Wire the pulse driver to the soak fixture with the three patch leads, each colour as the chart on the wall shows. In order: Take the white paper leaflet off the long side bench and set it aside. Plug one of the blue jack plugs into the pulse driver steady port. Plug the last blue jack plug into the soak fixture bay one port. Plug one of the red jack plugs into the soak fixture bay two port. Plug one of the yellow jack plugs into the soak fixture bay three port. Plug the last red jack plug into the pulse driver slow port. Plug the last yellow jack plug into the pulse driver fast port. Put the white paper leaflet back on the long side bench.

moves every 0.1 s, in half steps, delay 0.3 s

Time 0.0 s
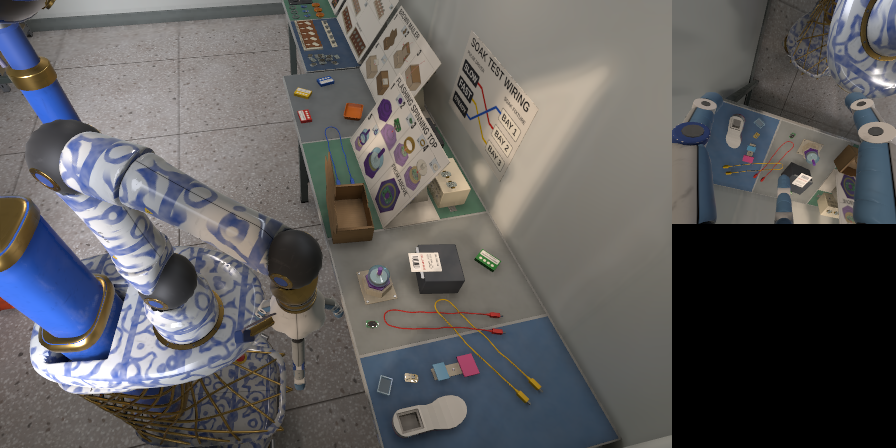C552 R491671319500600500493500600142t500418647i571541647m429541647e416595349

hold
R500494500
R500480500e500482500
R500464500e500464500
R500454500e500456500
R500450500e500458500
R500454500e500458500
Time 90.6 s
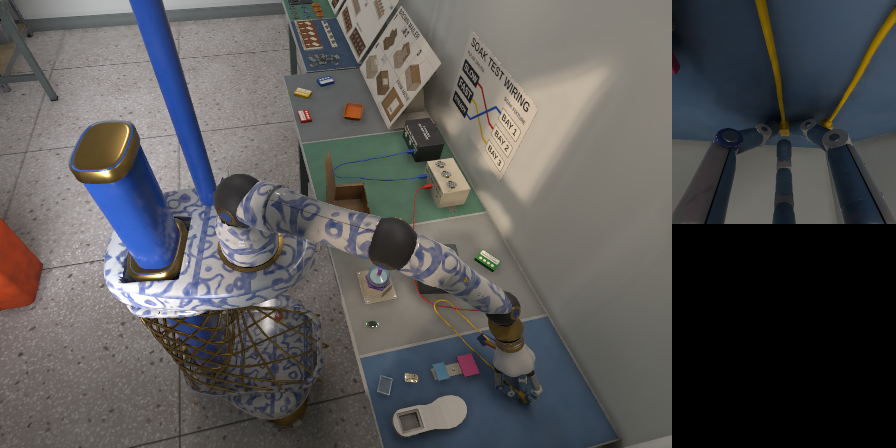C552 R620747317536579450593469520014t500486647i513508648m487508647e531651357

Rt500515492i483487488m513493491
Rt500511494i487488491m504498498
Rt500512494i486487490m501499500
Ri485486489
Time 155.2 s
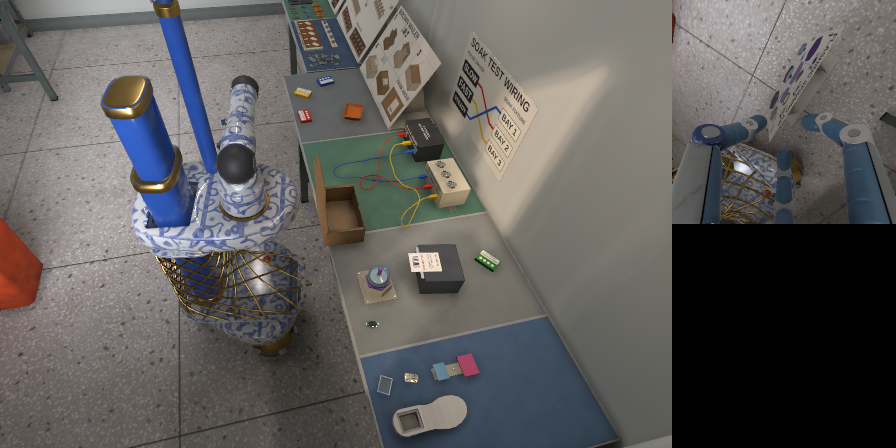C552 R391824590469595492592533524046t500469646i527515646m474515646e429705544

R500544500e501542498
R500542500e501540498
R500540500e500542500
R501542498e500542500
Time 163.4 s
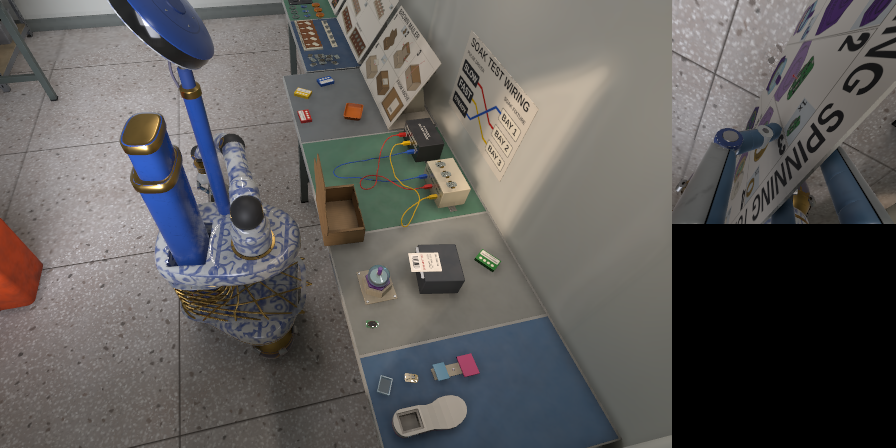C552 R359877581500600501597500525000t500488645i505501646m496501646e409764540

R504452500
R502464501e513480501
R500480500
R500494500
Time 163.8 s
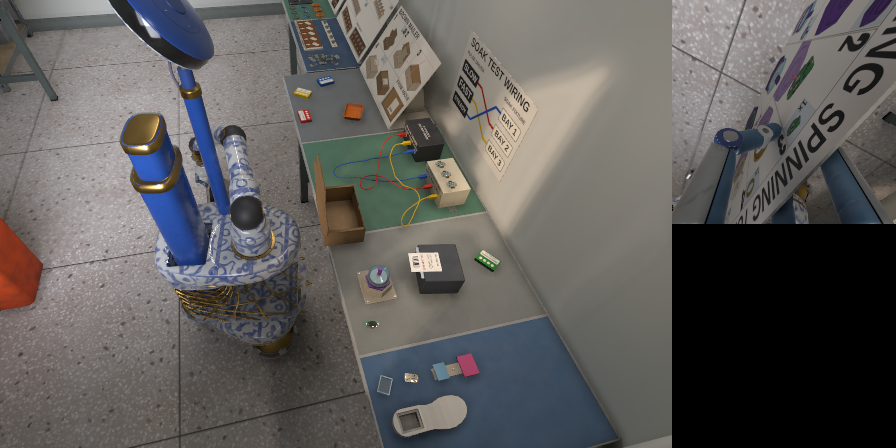C552 R360864581500600500597500525000t500488645i505501646m496501646e412754541

hold
hold
R500496500
R500492500
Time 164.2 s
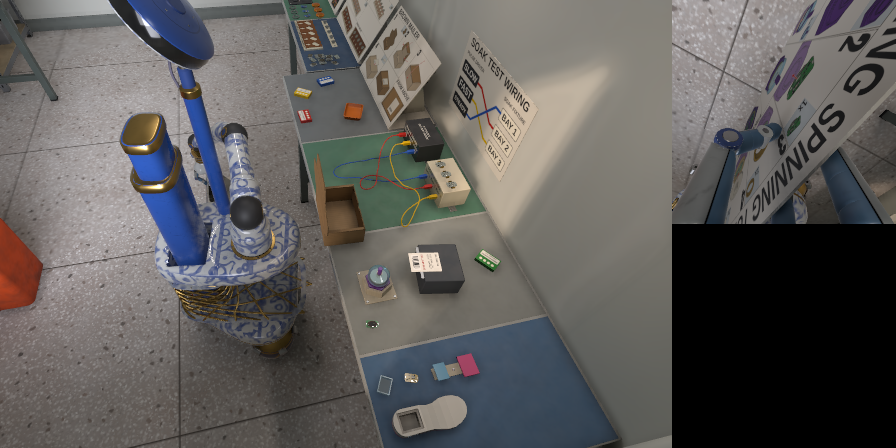C552 R360861581500600500597500525000t500488645i505501646m496501646e413751541

R500486500e500488500
R502480501e500480500
R500474500e500474500
R500468500e500466500
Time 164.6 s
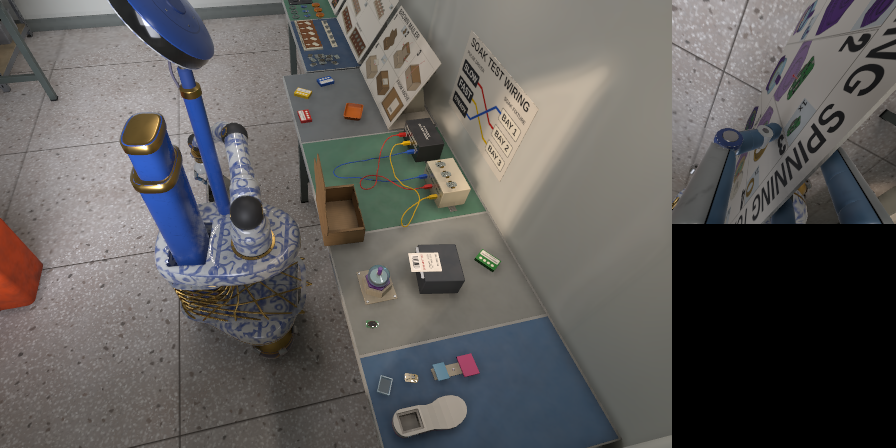C552 R360860581500600500597500525000t500488645i505501646m496501646e414751541

R500460500e500460500
R500454500e502456501
R500448500e503450499
R500444500e501444498
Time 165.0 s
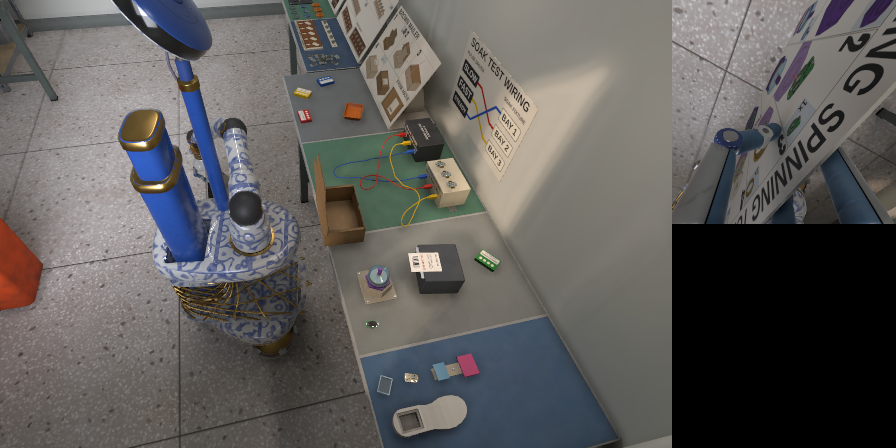C552 R360854581500600500597500525000t500488645i505501646m496501646e413745541

R500440500e501442498
R500444500e503446499
R501450498e503450499
R501452498e500452500
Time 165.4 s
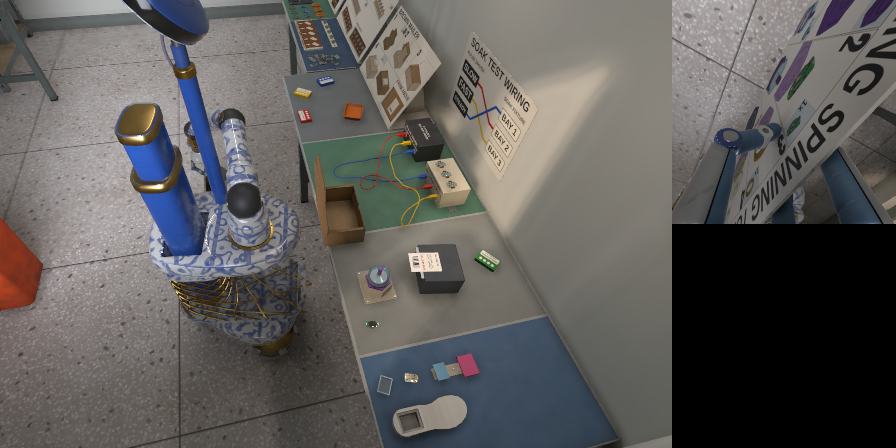C552 R360843581500600500597500525000t500488645i505501646m496501646e414735541

R500454500e500456500
R500452500e500452500
R500452500e500452500
R500452500e500452500
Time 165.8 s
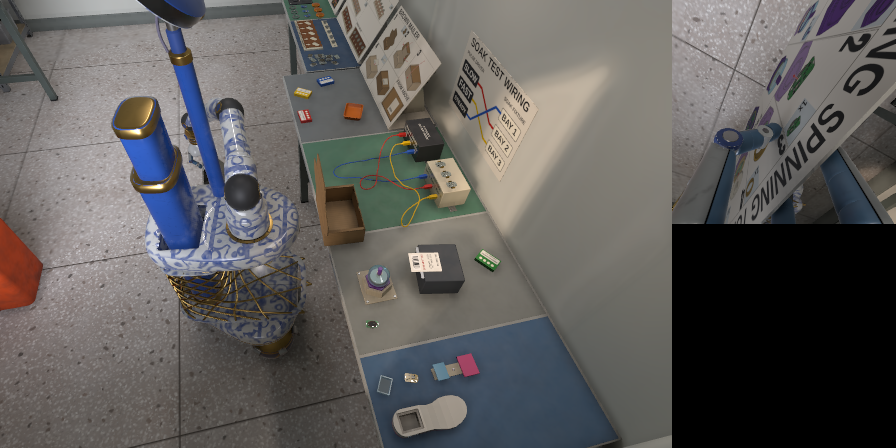C552 R360832581500600500597500525000t500488645i505501646m496501646e414724541

R500454500e500456500
R501454498e502454501
R501456498e502456501
R500454500e500454500
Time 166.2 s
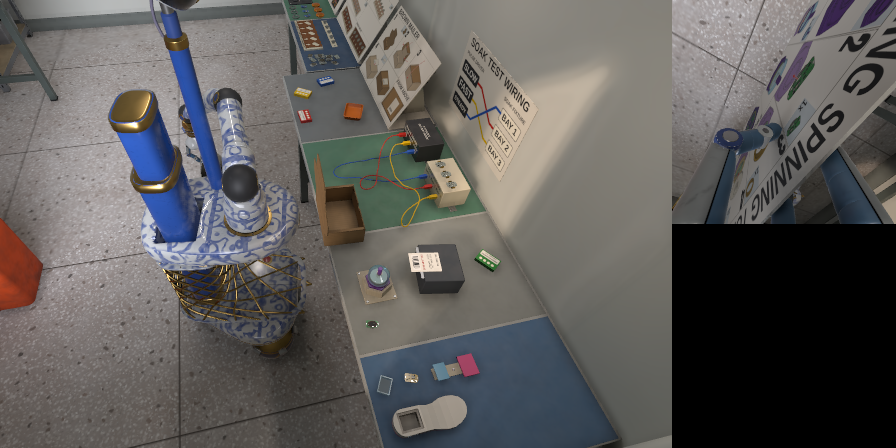C552 R360823581500600500597500525000t500488645i505501646m496501646e414714541

R500452500e500452500
R500448500e500450500
R500450500e500452500
R500450500e500452500
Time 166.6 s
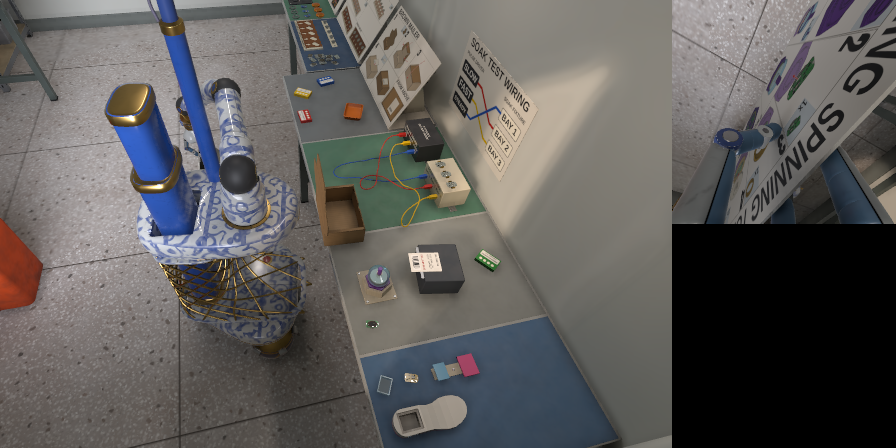C552 R360814581500600500597500525000t500488645i505501646m496501646e414705541

R500452500e500452500
R500452500e500452500
R500452500e500454500
R501454498e502454501
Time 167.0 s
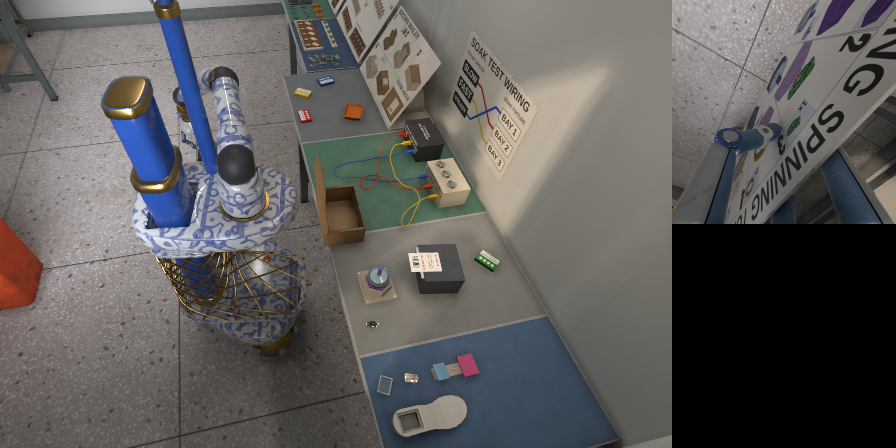C552 R360802581500600500597500525000t500488645i505501646m496501646e414694541

R501454498e500454500
R500454500e500456500
R500454500e500456500
R500454500e500456500
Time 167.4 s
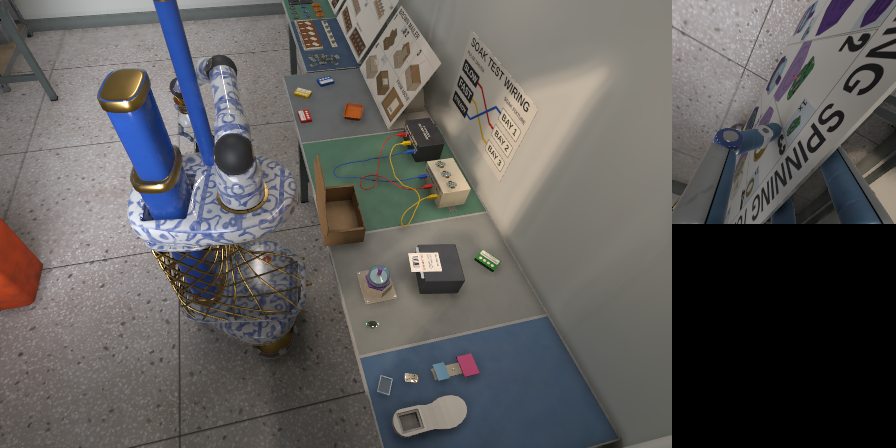C552 R360793581500600500597500525000t500488645i505501646m496501646e414685541

R500454500e500454500
R500454500e500454500
R500452500e500454500
R500452500e500452500
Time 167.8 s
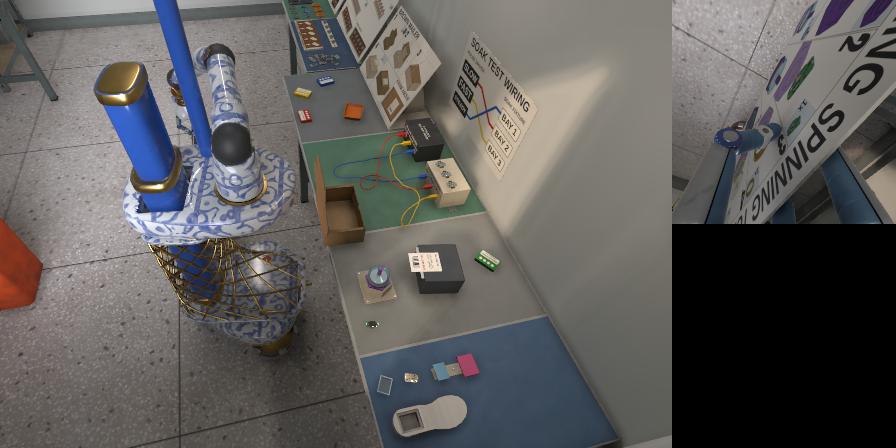C552 R360783581500600500597500525000t500488645i505501646m496501646e414675541

R501454498e500454500
R499454497e500454500
R500460500e500458500
R500466500e499464502
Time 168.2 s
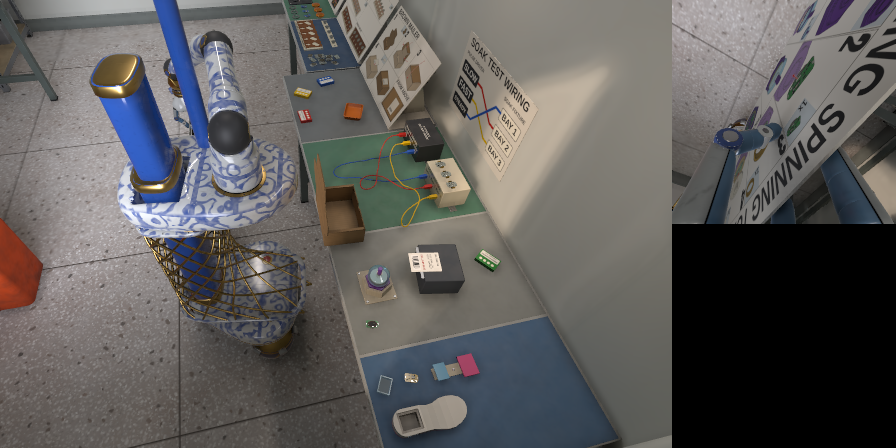C552 R360773581500600500597500525000t500488645i505501646m496501646e414665541

R500472500e500472500
R500478500e500478500
R500484500e503486499
Re501490498
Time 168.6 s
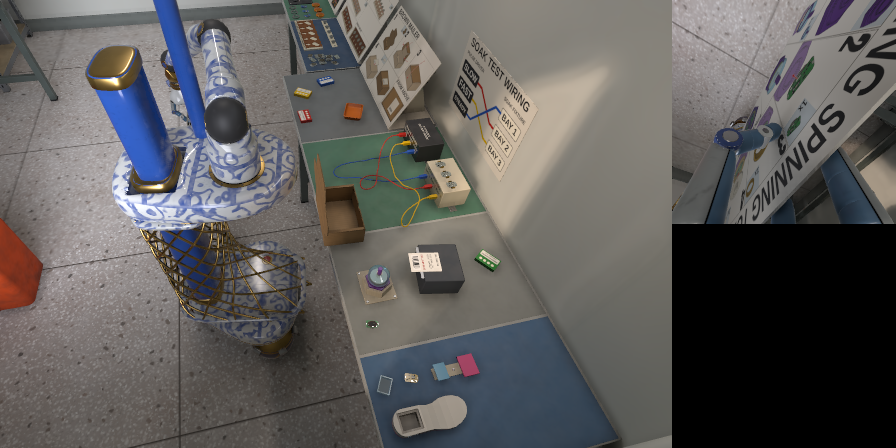C552 R360765581500600500597500525000t500488645i505501646m496501646e414657541

hold
R500494500
hold
hold
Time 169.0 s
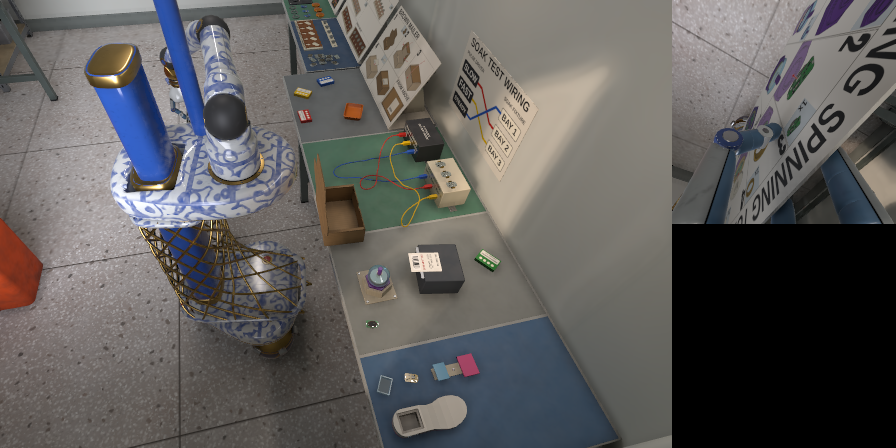C552 R360763581500600500597500525000t500488645i505501646m496501646e413654541

R500476500
R500452500
R503432499
R501418498499500502500
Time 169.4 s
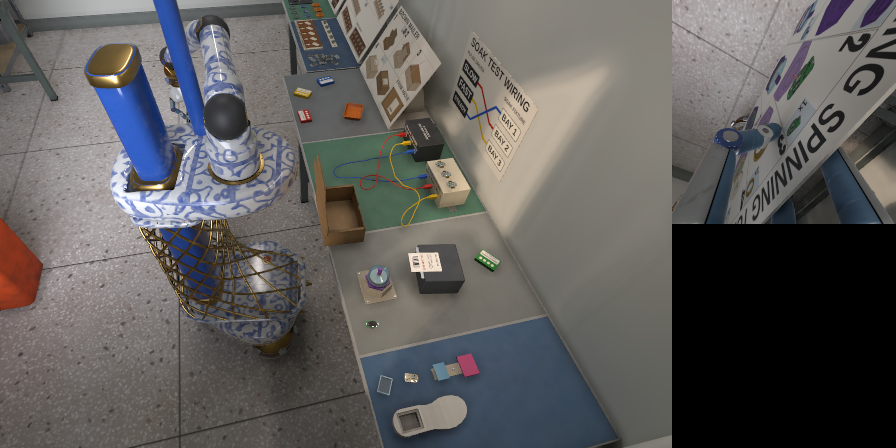C552 R360763581500600500597500525000t500488645i505501646m496501646e413654541

R499402497
R501390498e520440486
R500384500e519442483
R502384501e514444480
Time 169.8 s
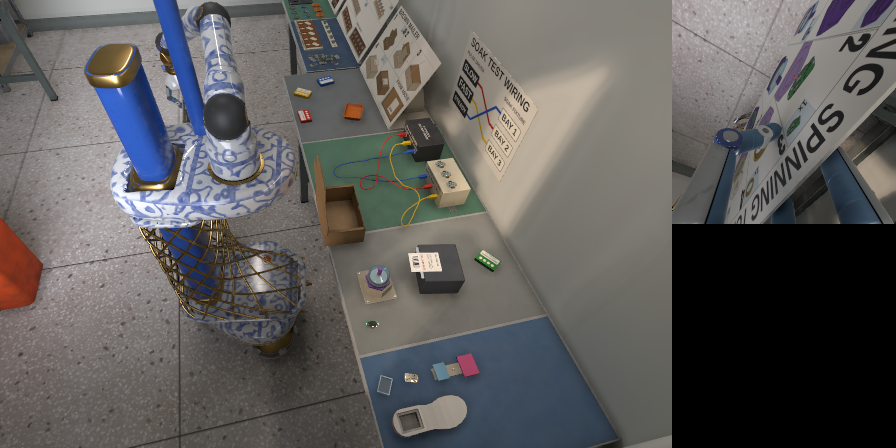C552 R360747581499600500597501525000t500488645i505501646m496501646e416644539

R501384498e512446477
R501382498e510450476
R501382498e505454475
R501382498e503458476
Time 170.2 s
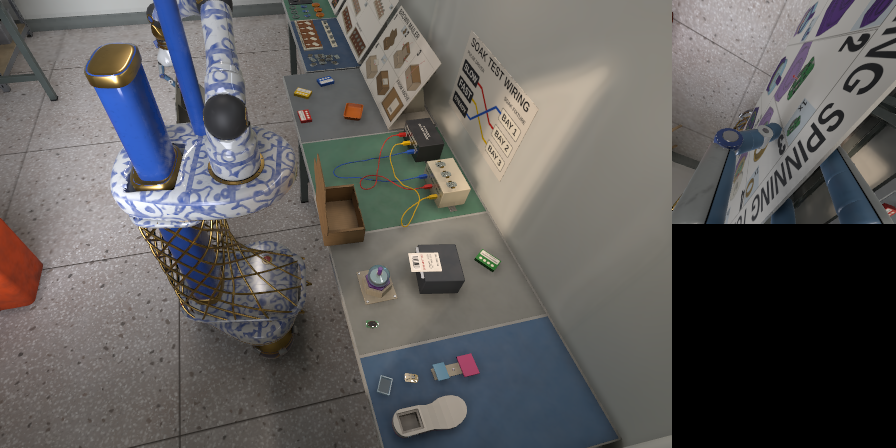C552 R360723581499600500597501525000t500488645i505501646m496501646e420631536

R500384500
R500384500
R501382498
R505384499
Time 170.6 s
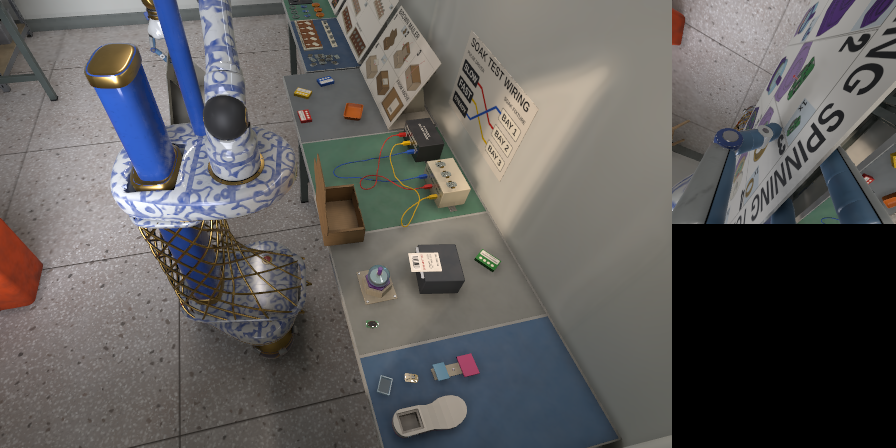C552 R361698581499600500597501525000t500488645i505501646m496501646e422620530

R522390506
R542398511
R571426517e532484493
R593456523
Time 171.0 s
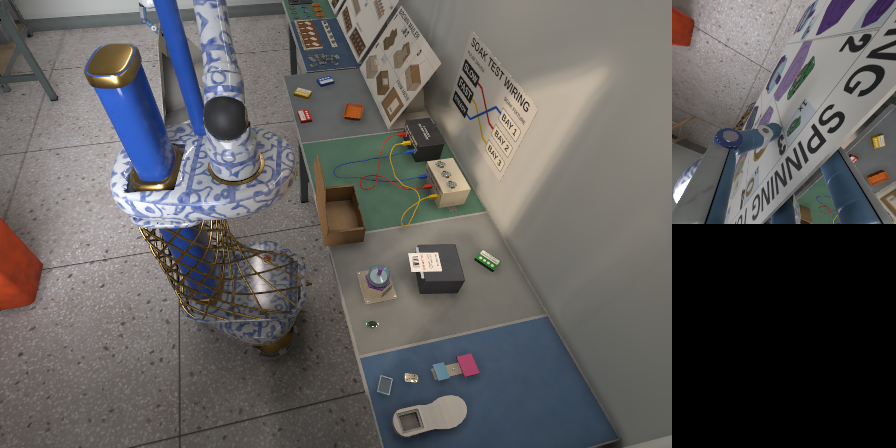C552 R361673581499600500597501525000t500488645i505501646m496501646e421613525

R606480528
R612492527501500498500
R610498526
R609498528
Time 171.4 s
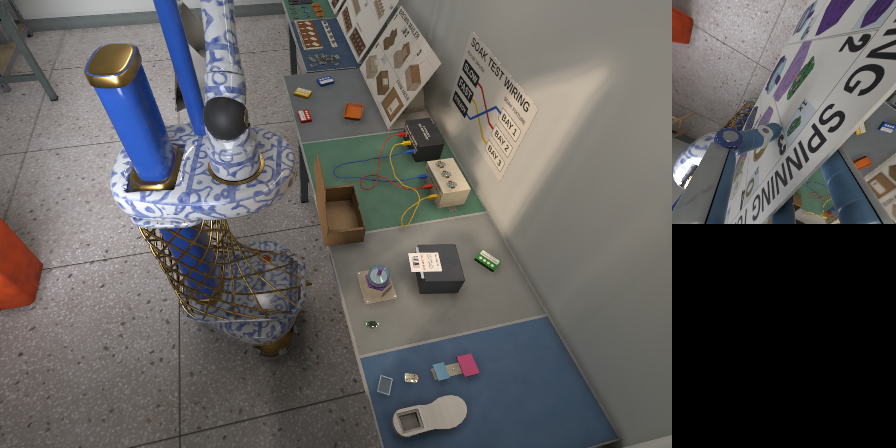C552 R378660586499600500597501524000t500488645i505501646m496501646e427609523

R611498529e555504498
R612498527
R612500527
R612498527
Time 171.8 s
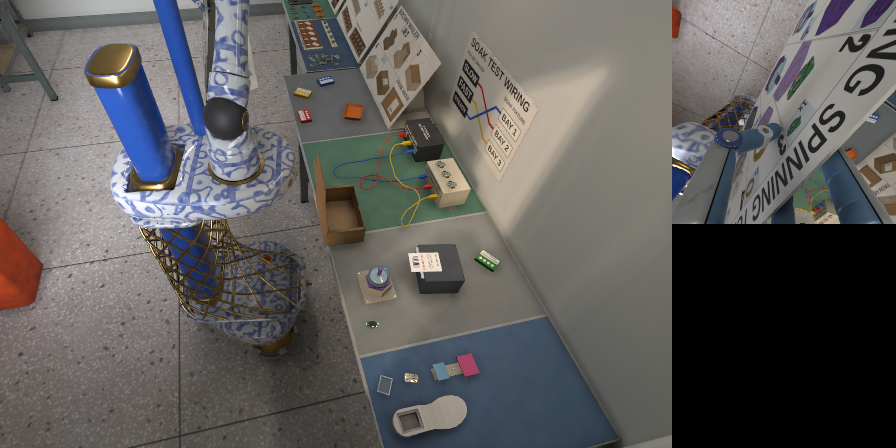C552 R402660592499600500597501525000t500488645i505501646m496501646e439606520

R611498529
R610498526
R614500519
R615498510e544518500
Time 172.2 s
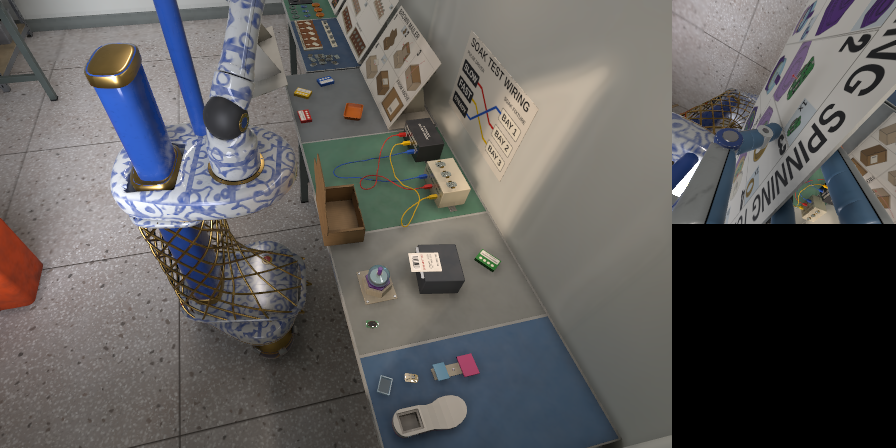C552 R426660598499600500597501525000t500488645i505501646m496501646e450608520

R613498497
R612498483
R606498465501500498500
R601498451
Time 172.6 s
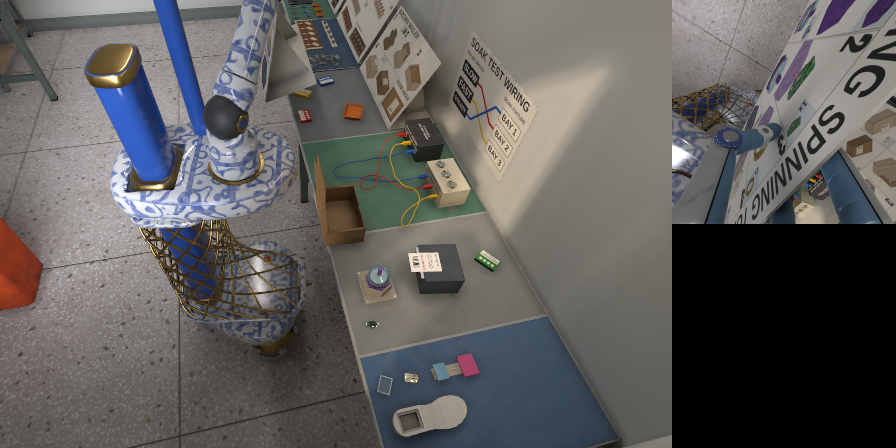C552 R451660601499600500597501525000t500488645i505501646m496501646e458612522

R593496437
R588496426e548468426
R582496421
R581498418
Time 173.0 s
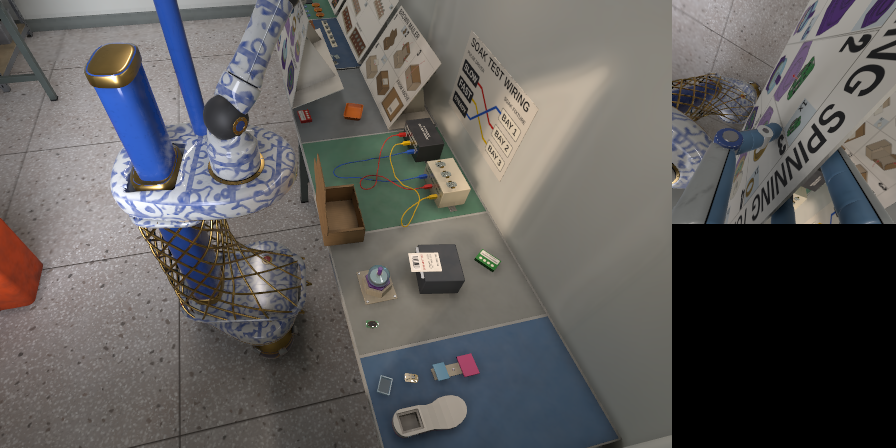C552 R474660593500600500597500525000t500488645i505501646m496501646e469610514

R576498415
R574498411
R566496409
R562496407e502476427
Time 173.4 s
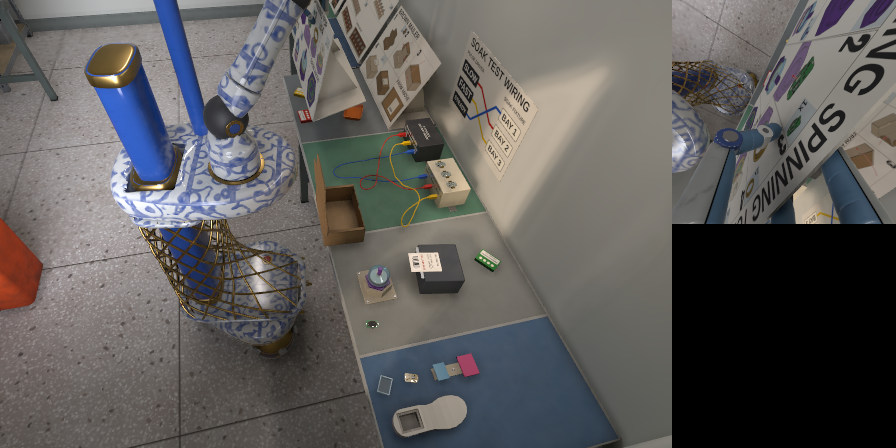C552 R492660575500600500597500525000t500488645i505501646m496501646e478602497

R558498402498500499500e495476425
R554498397e485476428
R547498398e476476435
R543498395e469476438
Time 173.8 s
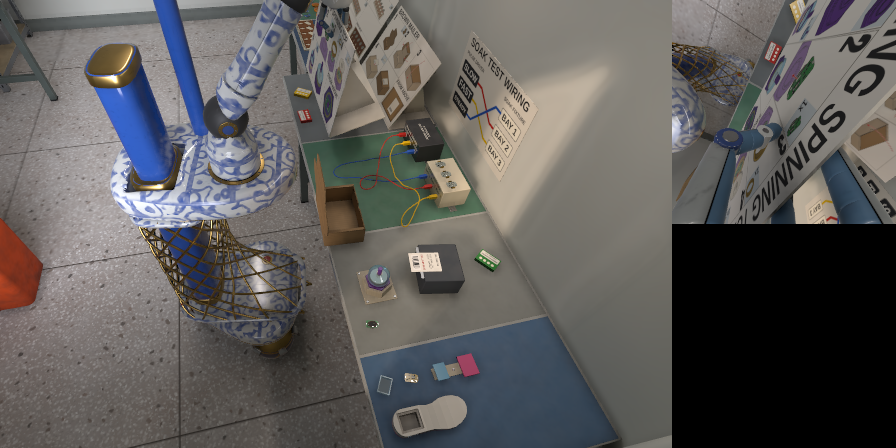C552 R506660555499600500597500525000t500488645i505501646m496501646e479596480

R540498393e465478445
R538498392e462480450
R539498391e461484456
R537498394e465486465
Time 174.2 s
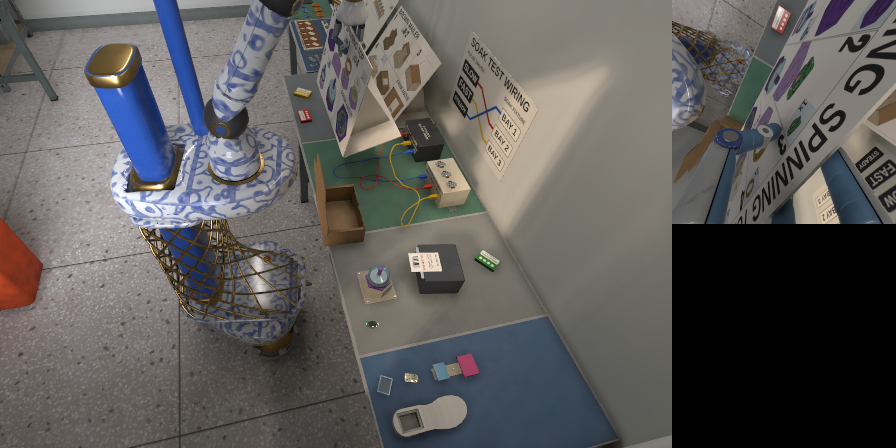C552 R516660533500600501597500525000t500488645i505501646m496501646e474590465

R536498396e469490470
R536496400e477494472
R530498413e483496478
R528498426e490498482
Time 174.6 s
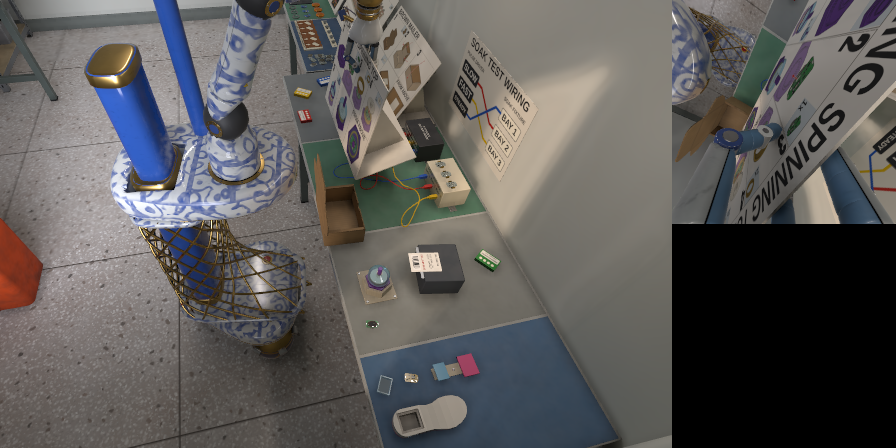C552 R524660509499600501597500525000t500488645i505501646m496501646e466587455

R520498442e495500485
R516498458e495500488
R508498479e499500495
Re498500499
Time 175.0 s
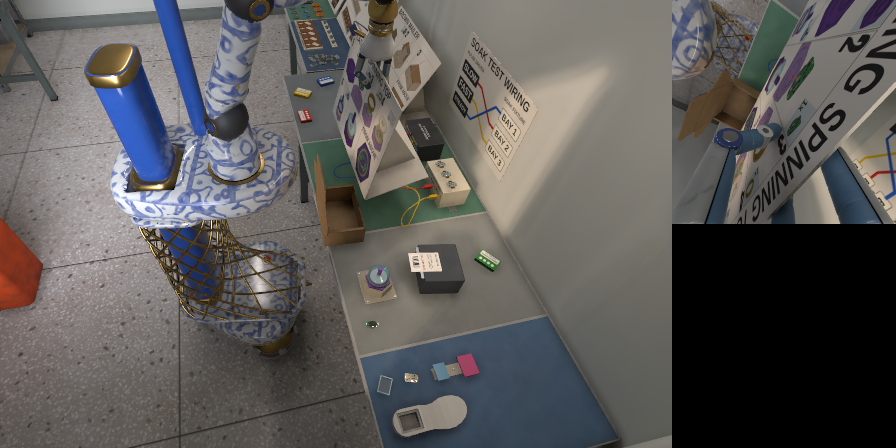C552 R531660491499600501597501525000t500488645i505501646m496501646e462586450

R500498500
hold
R502500501
R509514505
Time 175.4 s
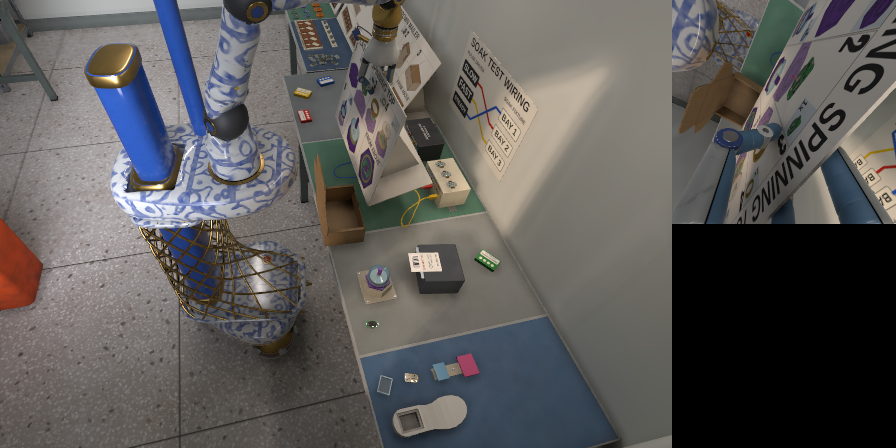C552 R532660487499600500597501525000t500488645i505501646m496501646e462586449

R517528510
R521538512501498498500
R519540511
R512538507
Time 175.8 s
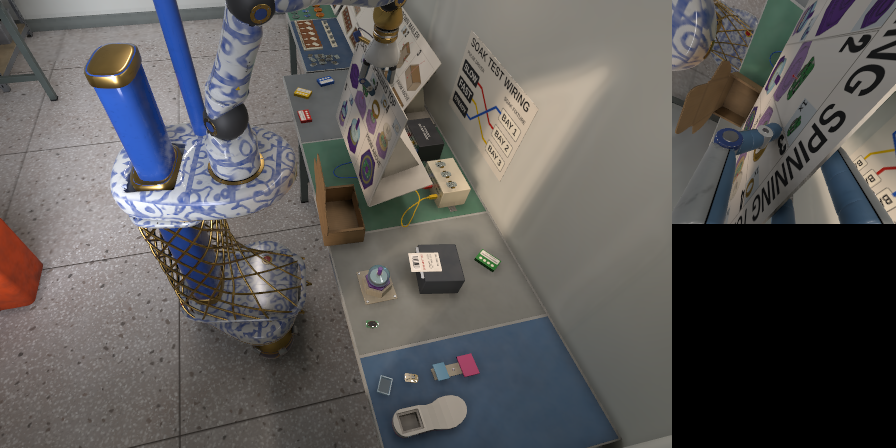C552 R533663488499600500597501525000t500488645i505501646m496501646e463586448

R505538503
R497536501
R494532499e508506491
R492532498
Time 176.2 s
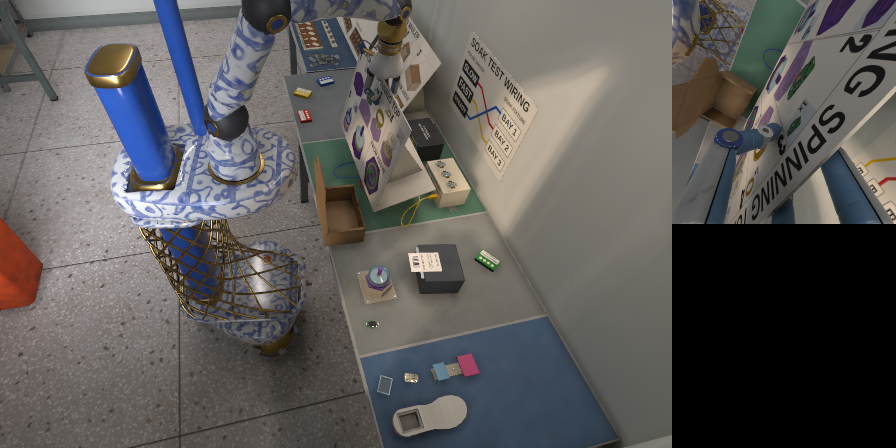C552 R537672490499600500597501526000t500488645i505501646m496501646e470589447

R493534496
R492532498
R494528499
R496516500
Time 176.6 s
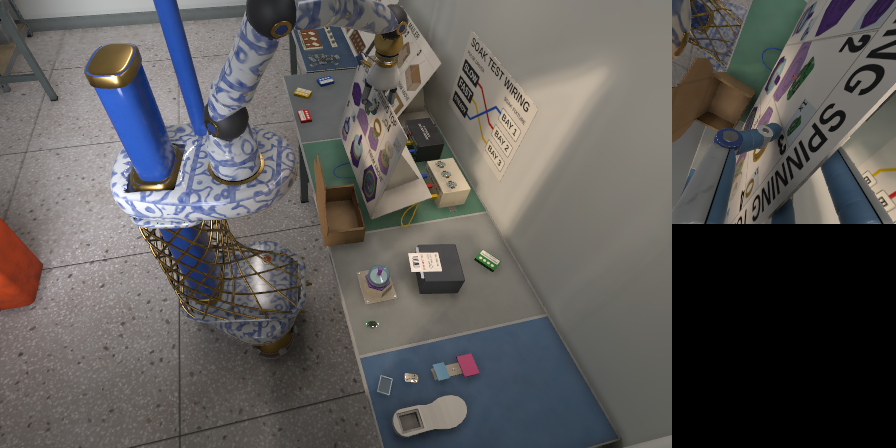C552 R536680489500600500597500526000t500488645i505501646m496501646e472591445

hold
hold
hold
hold
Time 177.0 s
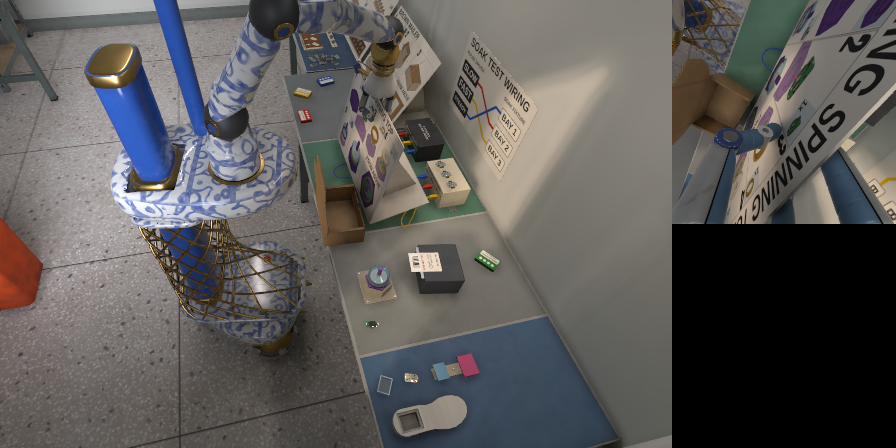C552 R535685489500600500597500526000t500488645i505501646m496501646e474591445

R500502500
R500506500
R500510500
R500510500
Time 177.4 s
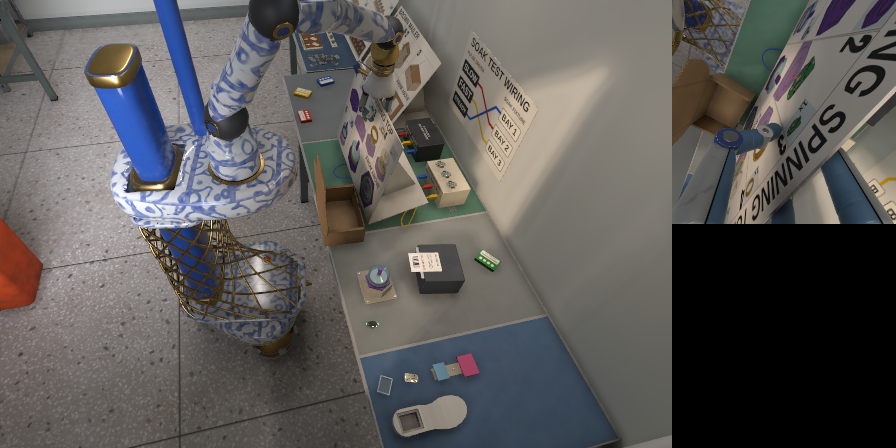C552 R535685489500600500597500526000t500488645i505501646m496501646e473591445

R498510499
R499508497
R500508500
R500510500
